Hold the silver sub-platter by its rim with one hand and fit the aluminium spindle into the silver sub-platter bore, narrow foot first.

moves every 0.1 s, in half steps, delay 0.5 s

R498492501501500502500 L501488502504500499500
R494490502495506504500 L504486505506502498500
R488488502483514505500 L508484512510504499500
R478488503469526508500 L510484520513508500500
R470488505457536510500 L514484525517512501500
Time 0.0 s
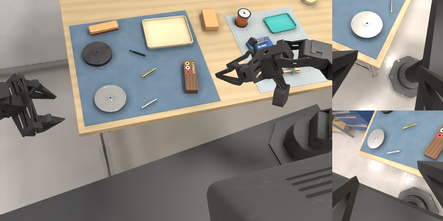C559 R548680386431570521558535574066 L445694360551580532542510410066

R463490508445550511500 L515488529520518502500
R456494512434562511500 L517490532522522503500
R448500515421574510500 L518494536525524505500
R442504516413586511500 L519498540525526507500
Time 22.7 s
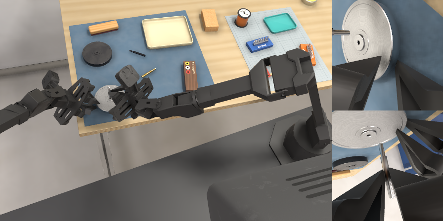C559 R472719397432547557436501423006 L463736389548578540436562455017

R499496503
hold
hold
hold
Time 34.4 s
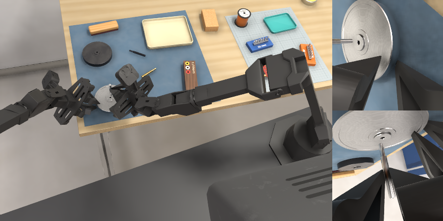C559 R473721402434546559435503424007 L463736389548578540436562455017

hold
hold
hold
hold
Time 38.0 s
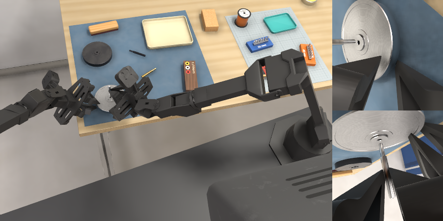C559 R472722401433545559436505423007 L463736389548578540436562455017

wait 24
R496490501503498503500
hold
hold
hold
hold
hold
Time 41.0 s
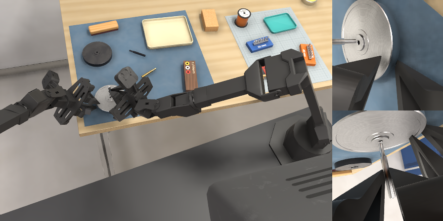C559 R472722401432545559437506423007 L463736389548578540436562455017

hold
hold
hold
hold
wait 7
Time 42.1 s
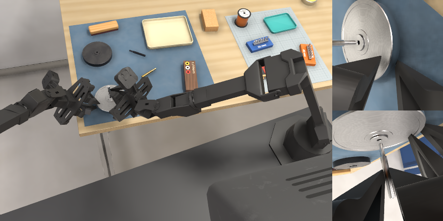C559 R472722401432544559437506422007 L463736389548578540436562455017

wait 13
R499494503497504503500
R501496504495506506500
R499502504
R497504503
R497504503
R496504501500500500508
R498504501
hold
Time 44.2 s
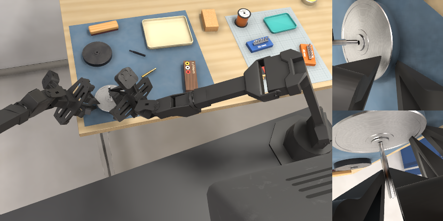C559 R472723401433545559436504423007 L463736389548578540436562455017

hold
hold
hold
hold
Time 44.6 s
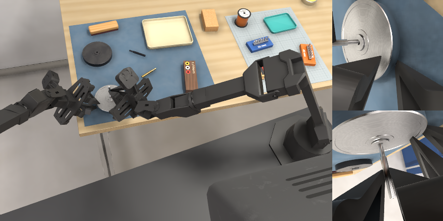C559 R472723401432544559435503424007 L463736389548578540436562455017

hold
hold
R498502501500500500500
hold
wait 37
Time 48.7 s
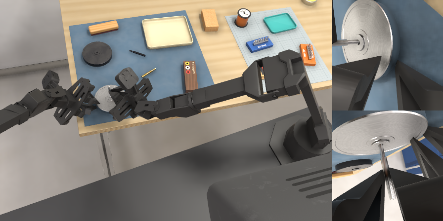C559 R472723401432544559435504424007 L463736389548578540436562455017

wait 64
R498494501501500502500
R497488499
R496484499503498503500
R494482500
R494482500505498503500
R496484499503498503500
R496484499
hold
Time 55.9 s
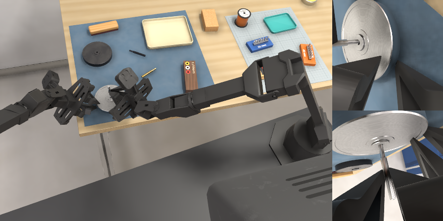C559 R472723401432544559436504424007 L463736389548578540436562455017

hold
hold
hold
hold
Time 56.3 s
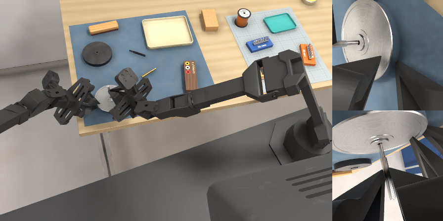C559 R471723401432543559436505423007 L463736389548578540436562455017

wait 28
R497490499501500502500
R498496501
R497500499499502503500
R497502499497502503500
R497500499
hold
hold
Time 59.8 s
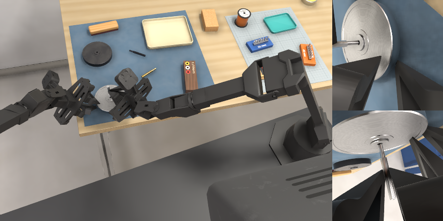C559 R471723401432543559436505423007 L463736389548578540436562455017

hold
hold
hold
hold
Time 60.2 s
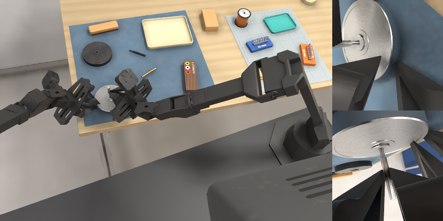C559 R471724401432543559436504423007 L463736389548578540436562455017

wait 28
R499498498500500506500
R501502497499500511500
R503508497499500511500
R504512499
R502516499
R500510500502500499500
hold
hold
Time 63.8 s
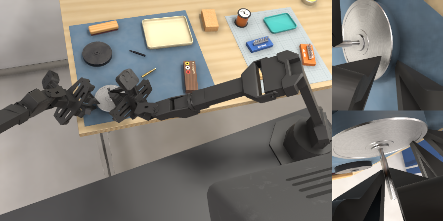C559 R471724401431541559435501424007 L463736389548578540436562455017

hold
hold
hold
hold
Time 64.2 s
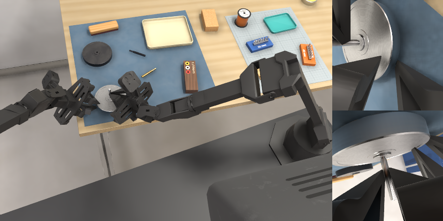C559 R472726401430541559435500424007 L463736389548578540436562455017

hold
hold
hold
hold
hold
hold
hold
hold
R499500498
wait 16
R494470502502500506500
hold
hold
hold
hold
R494470502502500506526
hold
hold
hold
R501460497501500504500 L497524490497502503507
R512440490501502508500
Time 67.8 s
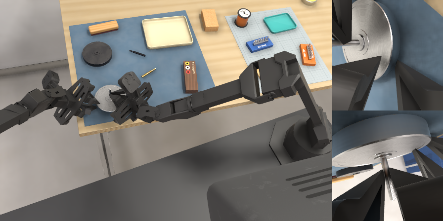C559 R472727401430540559435500424021 L463736389548578540436562455017

R525418479499502511500
R535396466
R542384459502500512523 L490496488499502503500
R545384456 L479440486504500499500
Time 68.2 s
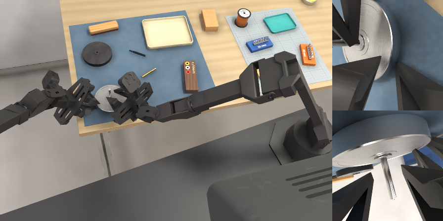C559 R472727401430541559435500424032 L463736389548578540436562455022

R545388456 L466394477506498498522
R544388459 L450364470
R539396464 L449356470
R531408473 L453380471
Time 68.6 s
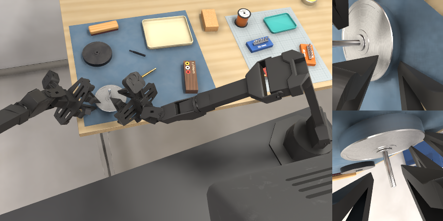C559 R477721397431541560435500424051 L463736389548578540436563455023

R522424483 L463410476
R514440491
hold
R506454498 L495466497508500498500
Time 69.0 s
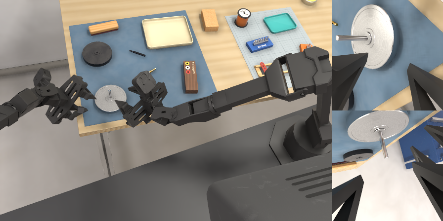C559 R483711391431541560435501424055 L457724385548578540436562454045

hold
hold
hold
hold
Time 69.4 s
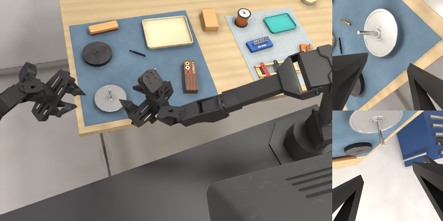C559 R486707389431540560435500424055 L453717382548578540436562455045

hold
hold
hold
hold
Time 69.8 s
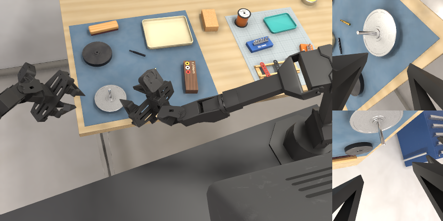C559 R486707389431540560435500424055 L453717381548578540436562455045

hold
hold
hold
hold
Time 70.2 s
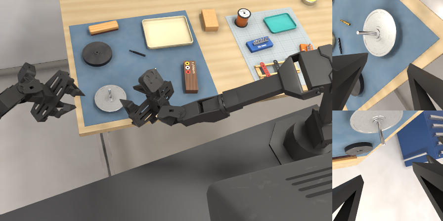C559 R486707389431540560435500424055 L453717381548578540436562455045

hold
hold
hold
hold
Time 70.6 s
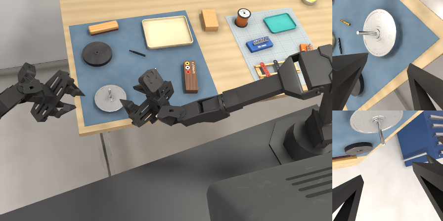C559 R486707389431540560435500424055 L453717381548578540436562455045

done
